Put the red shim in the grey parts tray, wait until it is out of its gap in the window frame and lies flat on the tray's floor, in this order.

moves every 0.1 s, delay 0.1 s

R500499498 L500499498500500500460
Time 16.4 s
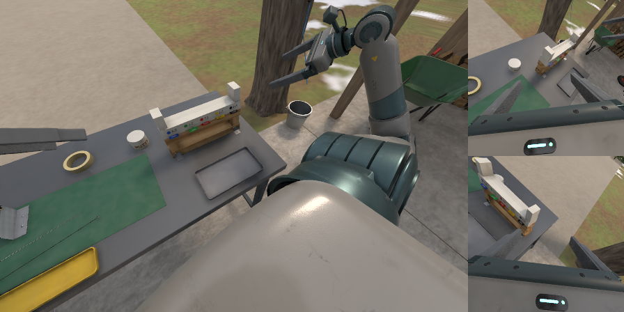C555 R540577398439563548541474587128e620598325 L405571315541565564590459485128e354588217

L504500501500499501460
L510502505499498501460
L522506513498495503464
L536511522496492504500
L547515529495490506500
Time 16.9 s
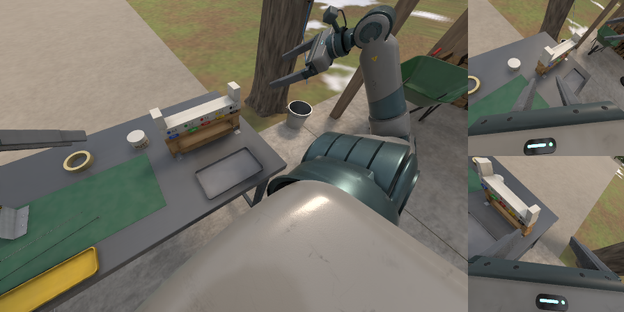C555 R540577398439563548541474587128e620598326 L411573319536567565592461490052e355587225

L552517532495489507500
L553517533496489507500
L552517533496488507500
L552517532496489506500
L551518532495489506500e535478562
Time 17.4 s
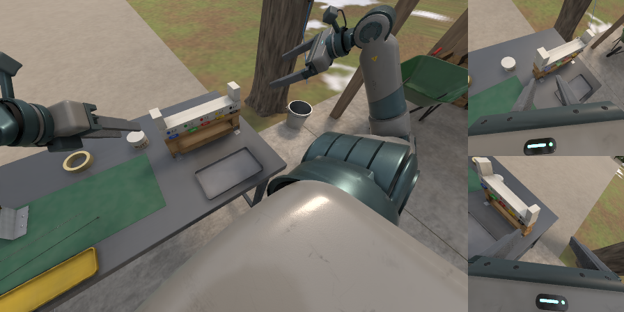C555 R540577398439563547541474587128e620598325 L434581333518575564595470508052e367583252

L551519533495489506500e537472559
L550519534495489507500e537463556
L550521533495489507500e541460554
L548522534496489507500e546463551
L547524534496489506500e551463548
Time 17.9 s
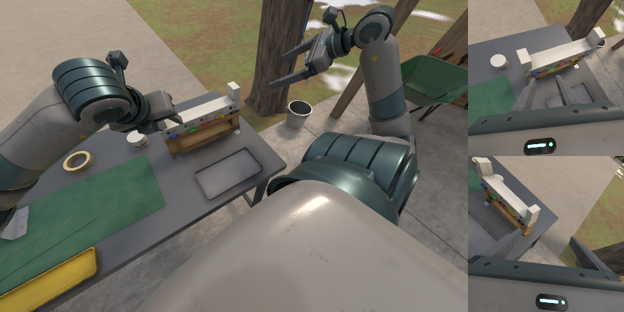C555 R540577398439563548541474587128e620598325 L456590348499581559595481526052e385568276

L546525535496489506500e554466544
L543528536495489506500e557465540
L540531536495489506500e562478536
L531532534495489506500e559490529
L520532528495489506500e554504522
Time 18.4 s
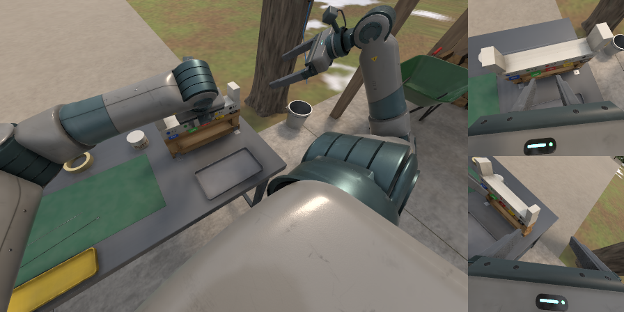C555 R540577398439563548541474587128e619598325 L474603363482584551590493543052e410556293

L509526520496490505500e540507514
L502519512497493503500
L498511505499496502500
L498505502
hold
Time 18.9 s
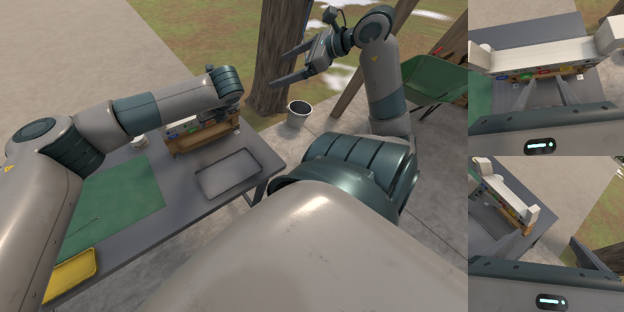C555 R540577398439563547541474587128e619598325 L476611370472585545585500552052e421558297

hold
hold
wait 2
L500498497
hold
L500498497
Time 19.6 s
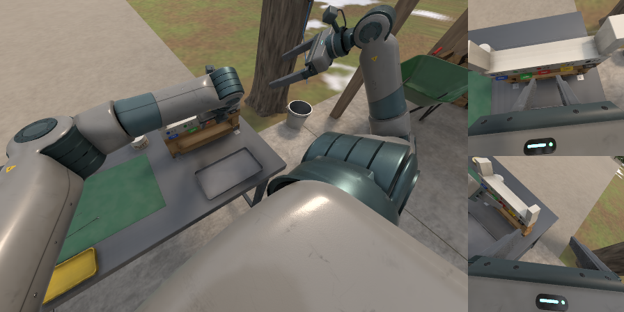C555 R540577398438563547541474587128e619598325 L476611370472584546585500552052e421559297

hold
hold
L496503502500500500494
L493509506
L489516511
L489519512500500499500
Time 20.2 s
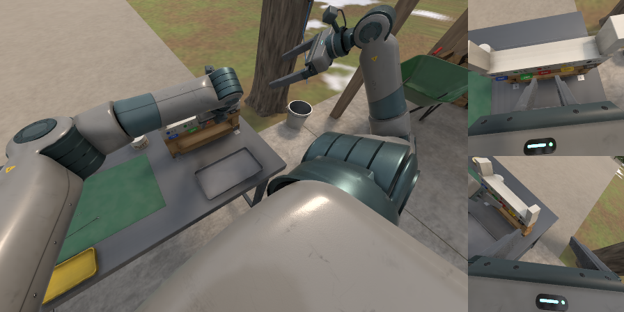C555 R540577398438563547541474587128e619598325 L475613370472584546585500552046e421559297

L491517510
L494512506
L497506503
hold
hold
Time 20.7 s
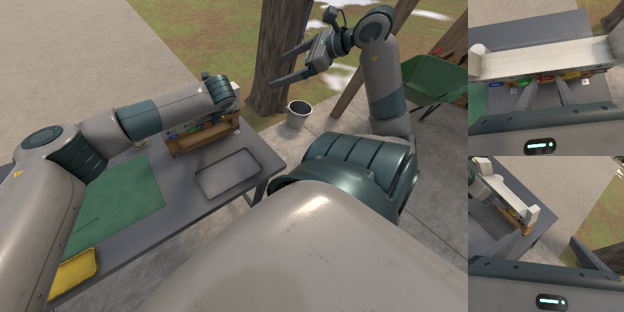C555 R540577398438563547541474587128e619598325 L472620375473585545585500552046e420563296

hold
L500499498500500500460
L500499498500500500460
L500499498500500500462
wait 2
L502499495
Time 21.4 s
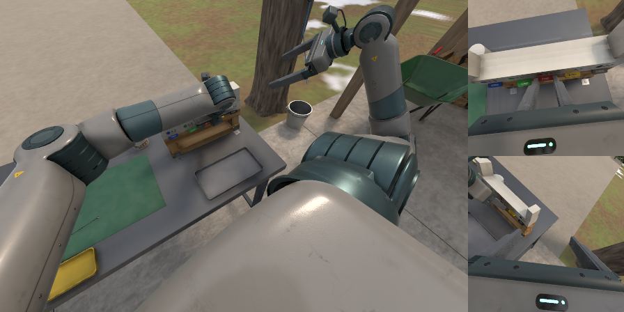C555 R540577398438563547541474587128e619598325 L472620375473585545585500552037e420563296

L505499491
L510499482
L515499474
L522500464499501500500
L527501456498503500500
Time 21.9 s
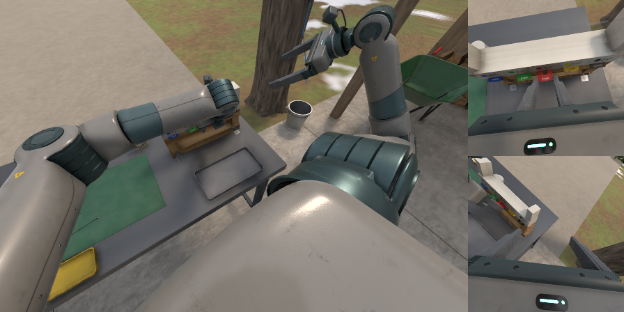C555 R540577398438563547541475587128e619598325 L475620370473585546585500552037e420563296

L530505450496509499500
L530510448493515498500
L528516447491520498500
L526523448490521497500
L524530452490522497500
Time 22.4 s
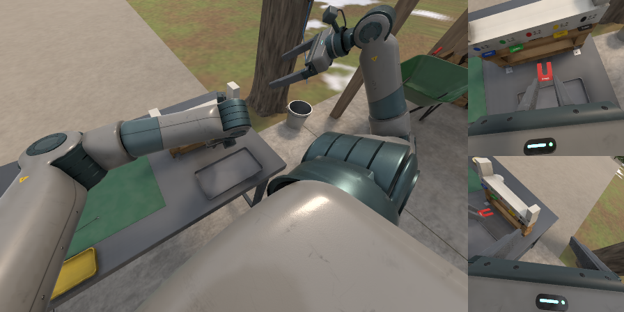C555 R540577398438563547541475587128e619598325 L487624348482588544594501535037e417568294

L521536456490521497500
L517539466491520498500
L511537475493517498500
L506530486495512498500
L503520492497508498500
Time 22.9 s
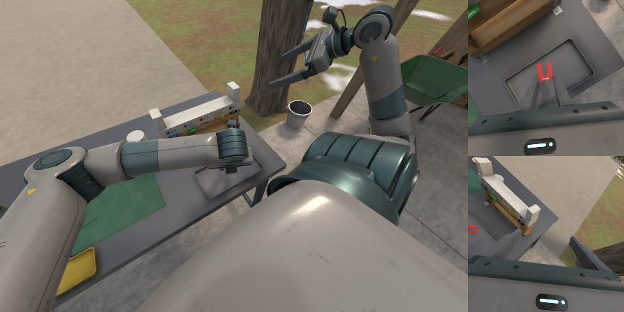C555 R540577398438563547541475587128e619598325 L495639333497594535600501507037e414577291

L502510496498504499500
hold
L500500499
hold
hold
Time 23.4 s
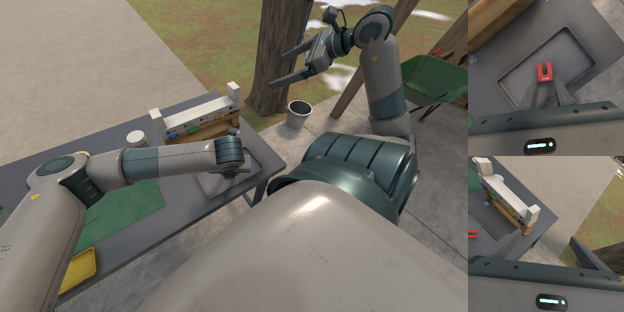C555 R540577398438563547541474587128e619598325 L495643332499594533600500502037e413578290

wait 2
L500501498
L500504498
L500506498
L500507499
L500506499
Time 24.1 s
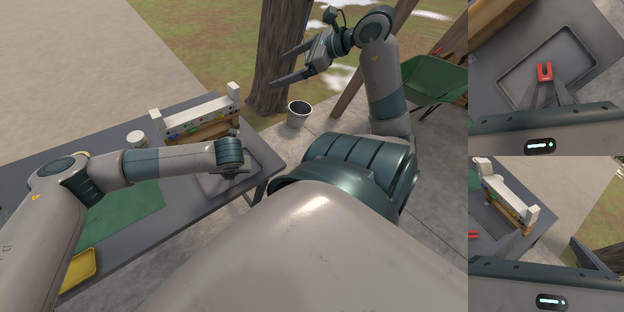C555 R540577398438563547541474587128e619598325 L495645332499594533600500502037e413579290

L500506499
L500506499
L500506499
L500506499
L500506498
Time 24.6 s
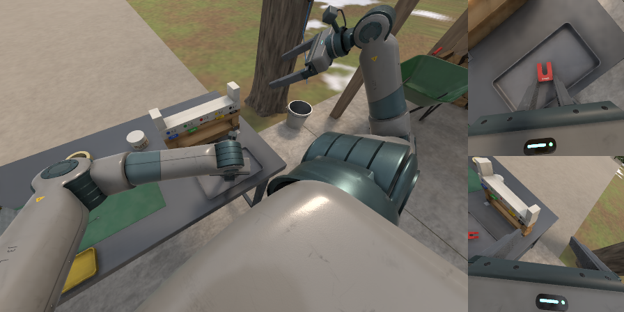C555 R540577398438563547541474587128e619598325 L495648332499594533600500502037e413581289

L500499498
hold
hold
hold
hold
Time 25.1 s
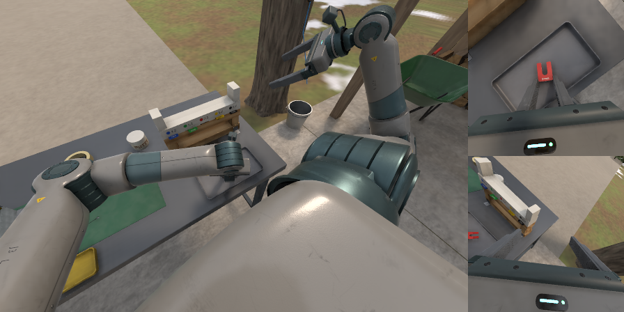C555 R540577398438563547541475587128e619598325 L495648332499595533600500502037e413581289

hold
L500499499500500500539
L500499499
hold
hold
L500496498501500500500
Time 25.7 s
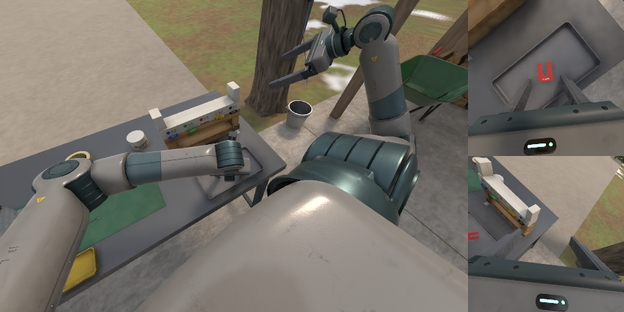C555 R540577398438563547541474587128e619598325 L495648332499595533600500502076e414581289

L500490499
L500480498503500500500
L500464497504500500500
L500451495506500500500
L500444493506500500500
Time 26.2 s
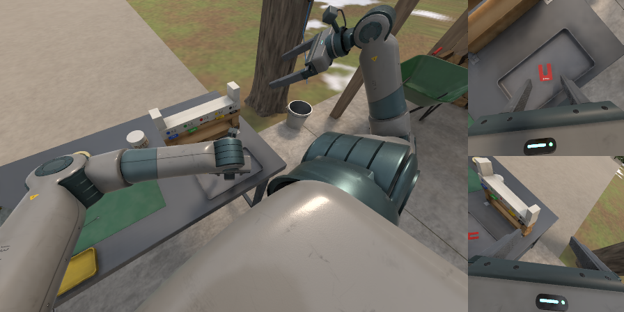C555 R540577398438563547541475587128e619598325 L495637331499593537600500502076e412576291

L500447492506500500500
L500459492504500500500
L500473494503500501500
L500487496
hold
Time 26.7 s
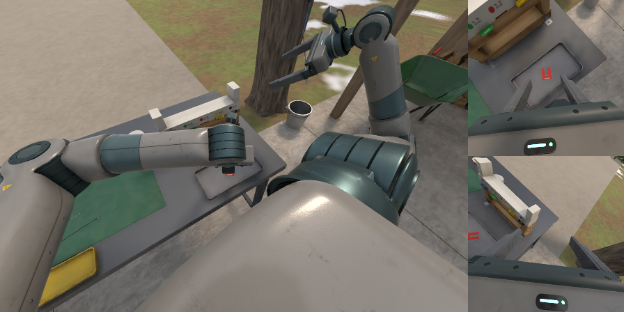C555 R540577398438563547541474587128e619598325 L495622329499591542600500502076e412568292

hold
hold
hold
hold
hold
